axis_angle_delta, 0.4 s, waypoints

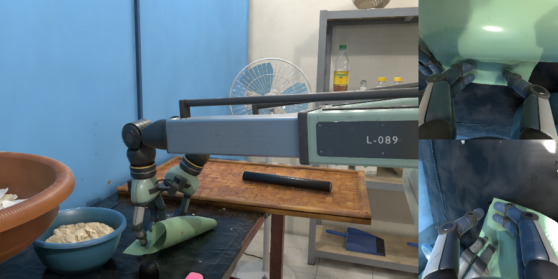R 736 -86 23, 49 11 -86, -80 -33 -50, 15, tips 0 -17 145, 12 17 147, -12 15 146. L 712 21 20, -3 -9 -100, -5 99 -9, 48, tips 0 33 145, 12 -33 147, -12 -32 147. Camera 256 807 415, 35 -92 -18, -93 -36 0

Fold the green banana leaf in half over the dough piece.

right position: 0.0 -0.1 -0.4; rotation: -0.83 0.34 -0.44 0.1; gripper: 2.2; thumb: 0.0 0.0 0.0; index: 0.0 0.2 0.0; middle: 0.0 1.1 0.3
left position: -1.0 0.0 -0.4; rotation: 0.10 0.12 -0.99 19.7; gripper: 5.0; thumb: 0.0 0.3 0.1; index: 0.0 0.0 0.0; middle: 0.0 0.0 0.0
